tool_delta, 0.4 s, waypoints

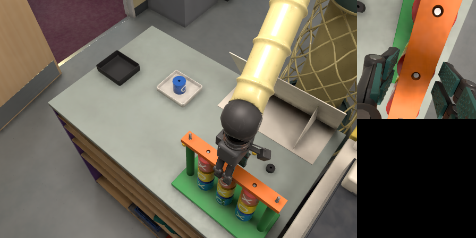R 116 794 393, 0 100 0, -66 0 -75, 58. Camera 1045, -3 82 57, 100 3 0

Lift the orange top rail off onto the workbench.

R500500499500500500442
